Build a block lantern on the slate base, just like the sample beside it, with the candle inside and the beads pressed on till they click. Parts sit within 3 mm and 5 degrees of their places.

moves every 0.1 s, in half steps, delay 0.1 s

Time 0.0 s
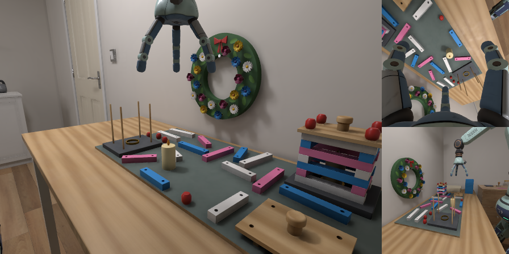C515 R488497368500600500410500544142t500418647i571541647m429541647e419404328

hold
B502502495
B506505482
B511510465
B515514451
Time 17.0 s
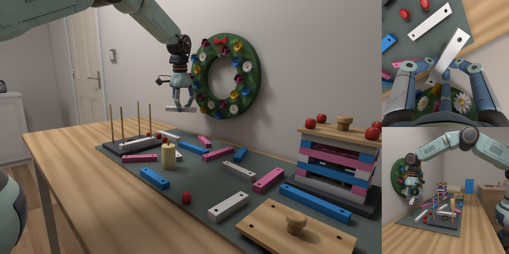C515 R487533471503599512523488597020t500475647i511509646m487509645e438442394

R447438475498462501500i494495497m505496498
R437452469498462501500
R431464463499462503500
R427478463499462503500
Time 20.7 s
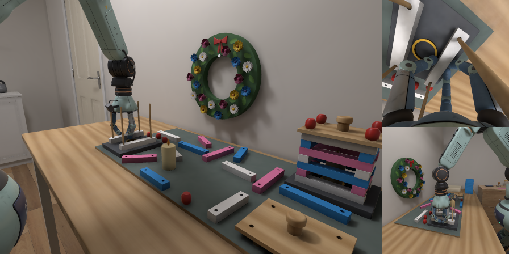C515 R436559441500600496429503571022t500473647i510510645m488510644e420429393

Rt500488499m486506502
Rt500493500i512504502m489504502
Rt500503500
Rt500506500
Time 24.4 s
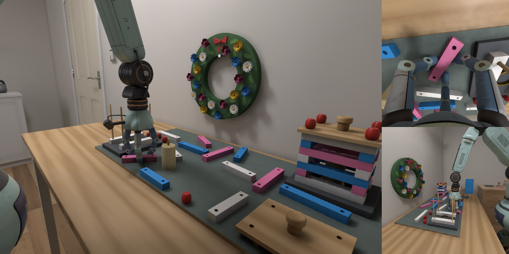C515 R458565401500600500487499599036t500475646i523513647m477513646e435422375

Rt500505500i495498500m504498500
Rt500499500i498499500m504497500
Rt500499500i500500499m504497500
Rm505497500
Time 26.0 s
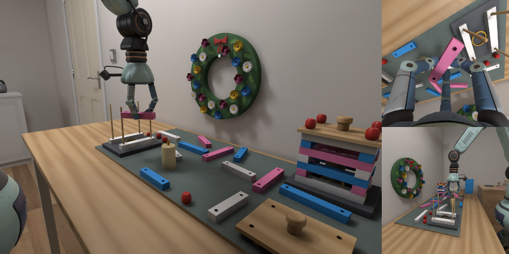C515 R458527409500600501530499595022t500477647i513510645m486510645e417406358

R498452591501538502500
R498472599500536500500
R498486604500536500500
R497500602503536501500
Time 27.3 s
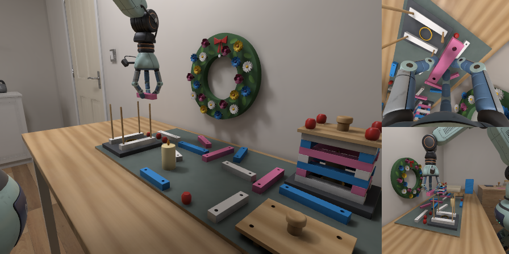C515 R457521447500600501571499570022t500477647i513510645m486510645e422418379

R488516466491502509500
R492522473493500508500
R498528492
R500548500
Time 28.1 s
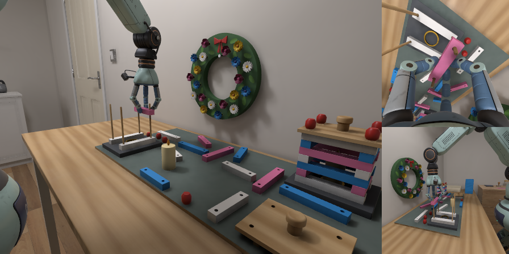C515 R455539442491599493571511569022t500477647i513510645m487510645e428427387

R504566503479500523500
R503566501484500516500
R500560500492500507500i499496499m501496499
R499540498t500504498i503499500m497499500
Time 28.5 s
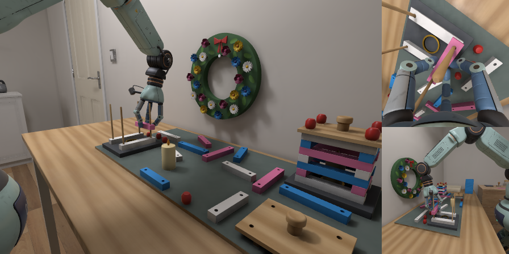C515 R456553443479596480569529567020t500476647i512510644m488510644e435441396

R500520500t500498500i510502502m490502502
Rt500493500i514505503m486505503
R500502500t500493500i514505502m486505502
Ri510504501m490504501
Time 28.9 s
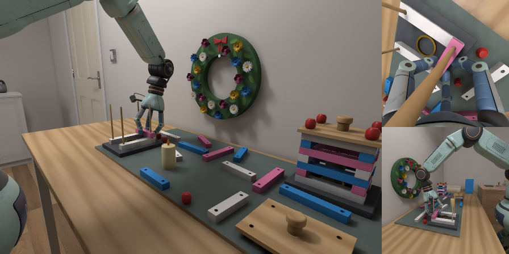C515 R456557443478596480568530567036t500472647i522513646m479513646e435443397

Ri504502500
Rm499500500
Ri499500500
R500496500
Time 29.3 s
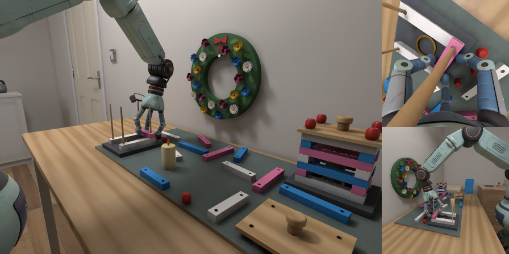C515 R456557443478596480568529567048t500469646i528516647m472516646e435443397

R500474500
R500448500
R500424500
R502408499500502500500
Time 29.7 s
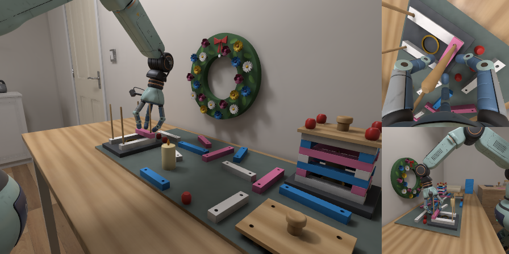C515 R456547443478596480569529567047t500469646i527516647m473516646e433437394

R506400499503508498500
R513402499506514494500
R537418497505518493500
R563442497505518493500
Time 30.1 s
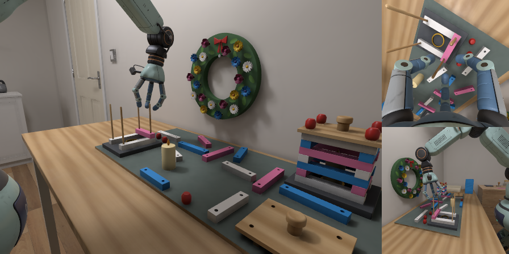C515 R460526442481597486575524561047t500469646i527516647m473516646e431427386

R580484499505518493500
R590522501506518490500
R587548500506518490500
R584558499506518490500
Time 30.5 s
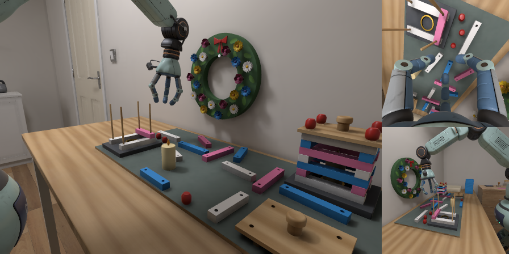C515 R478528442485599492584517551047t500469646i527516647m473516646e438432385

R582562500505520488500
R582562500505518488500
R580560499503518489500
R580560499503518489500
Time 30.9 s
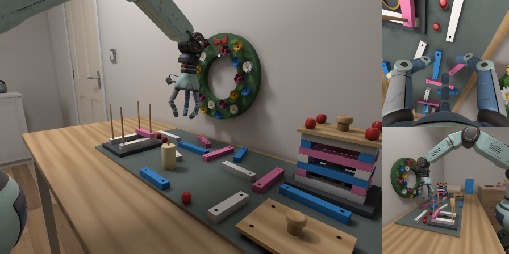C515 R496542442492600496592509539047t500469646i527516647m473516646e447443388

R577558498505518488500
R571554500503516489500
R553542500502512492500
R537530500503508494500
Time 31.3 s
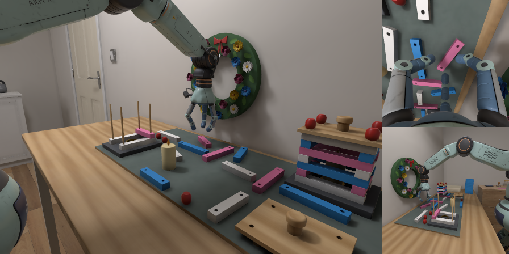C515 R511553442498600499596502528047t500469646i527516647m473516646e454455389

R519514501
hold
R500500500
hold
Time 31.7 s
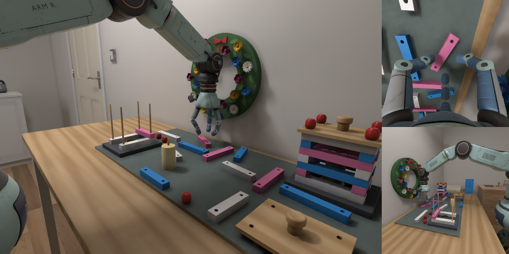C515 R514555442500600500596500526047t500469646i527516647m473516646e455456389

hold
hold
R498530501500502500500
R498556501t500505500i496497500m504498500
R498550501
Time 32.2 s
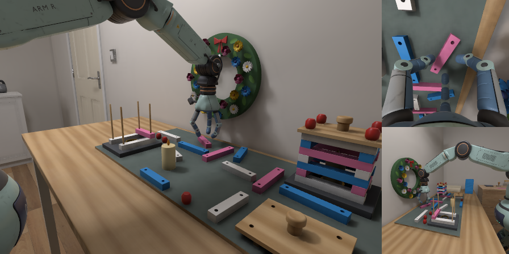C515 R513561442500600500597500525045t500470646i526515647m473515646e456460390

R500528500t500505500i496497500m504498500
R499514498t500505500i496498500m504498500
Rt500505500i496498500m504498500
R500500500t500505500i496498500m504498500
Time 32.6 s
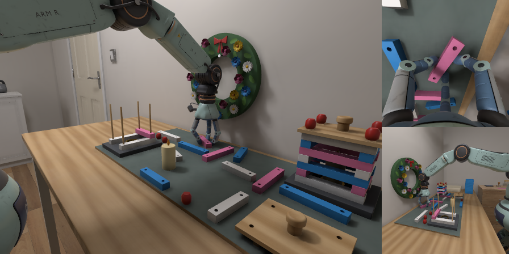C515 R513565442500600500597500525034t500476647i522513647m478513647e457462390

Rt500499500i495497500m504497500
Rt500499500i500499500m505497500
Ri501500500m505497500
Rm505497500
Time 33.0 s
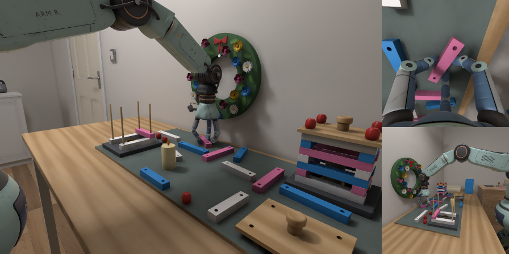C515 R513565442500600500597500525031t500475647i520512647m481512647e457462390

Rm506496499
R498498501m504497499
R498474501t500505498i495497498m505497497
R500442500t500509497i490494496m507495496
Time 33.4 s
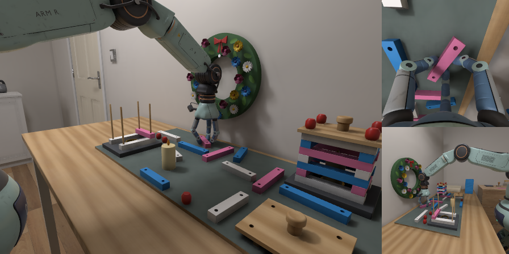C515 R513562442500600500597500526028t500475647i520512647m485510647e456460390

R498414501500496500500m506495497
R493398499500490500500t500509497i495495498
R482390496500486500500t500508497i499496499m503494498
R468396492500484500500i500496499m502493498
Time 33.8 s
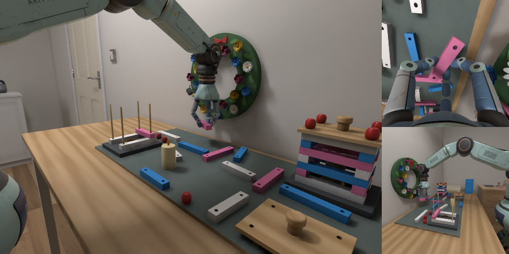C515 R511542442500600500595500531022t500476647i514510645m487510646e452448387

R449406490500482500500i500495499
R430420486498482501500
R415438483499484503500i501495499m501492498
R402456481499484503500
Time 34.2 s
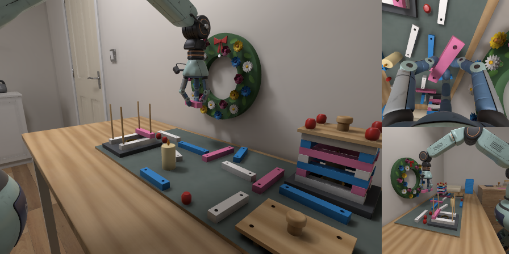C515 R497524439500600501590500544022t500476647i514510645m487509646e441430380

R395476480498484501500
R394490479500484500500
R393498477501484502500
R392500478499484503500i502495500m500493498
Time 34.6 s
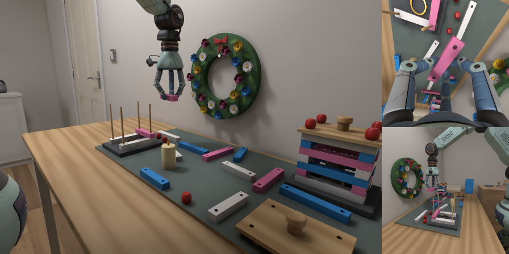C515 R474521434500600501584499554022t500476647i515510645m487509646e428417373

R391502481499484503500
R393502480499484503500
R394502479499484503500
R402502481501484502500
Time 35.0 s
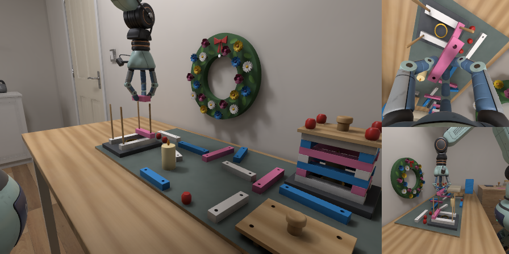C515 R450521430499600501577500564023t500476647i516509645m487509645e417409366

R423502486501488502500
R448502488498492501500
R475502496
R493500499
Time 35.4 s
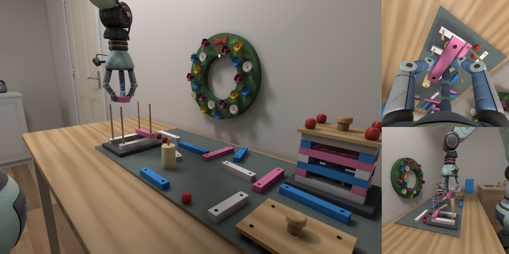C515 R438522427500600501572500569023t500476647i516509645m487509645e412407363

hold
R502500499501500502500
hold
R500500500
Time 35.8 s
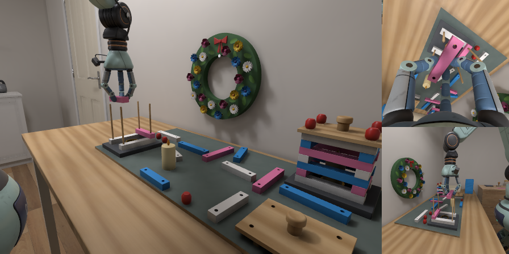C515 R438522427499600501572500569023t500476647i516509645m487509645e412407363

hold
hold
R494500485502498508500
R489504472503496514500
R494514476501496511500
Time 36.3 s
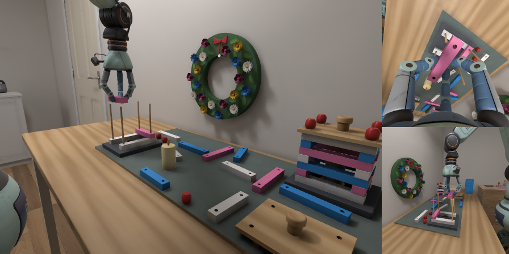C515 R436522424494600502571503570023t500476647i516509645m487509645e412406361

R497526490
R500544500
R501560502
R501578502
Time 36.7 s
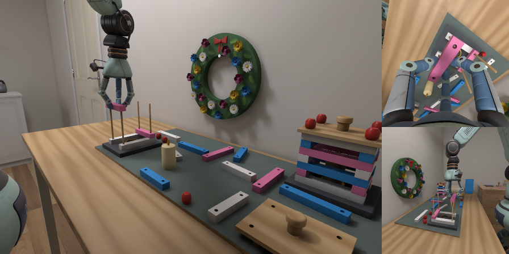C515 R436531423492600502570505571023t500476647i516509645m487509645e415409365

R500590500
R500582500
R500566500t500507497i500496499m500496499
R500538500t500502499i500499500m500499500
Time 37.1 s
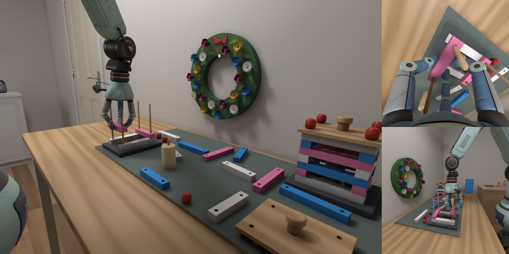C515 R436548423492600502570505571023t500475647i516509645m487508645e420416376

R500518500t500499500i501501500m499501500
R499506498t500497500i503502500m497502500
Rt500495500i505502500m495502500
Rt500492500i510505501m487506501
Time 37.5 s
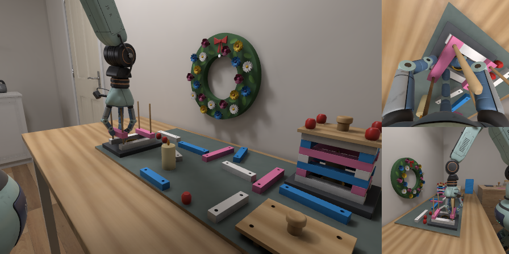C515 R436550423492600502570504571029t500472647i518511645m485510645e421417377

Rt500496500
Rt500500499
hold
R498500501
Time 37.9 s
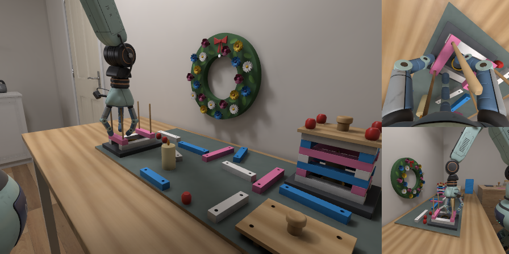C515 R436550423492600502570504571045t500468646i526515646m474516646e421417377

R498474501
R500444500i501500500
R504414500502500499500
R511396499
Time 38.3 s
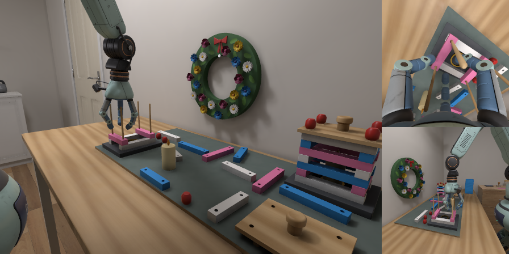C515 R436539423492600502570504571046t500469646i527515646m473516646e418412370

R530396500499500498500
R555412499m499500500
R582440503498502497500
R599472502
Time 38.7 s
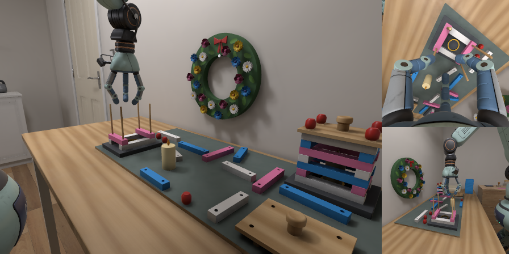C515 R447521423494600502571503571046t500469646i527515646m473516646e416407362

R608500501498500497500i500501500
R610518500498500497500
R608528501
R608532501500500496500
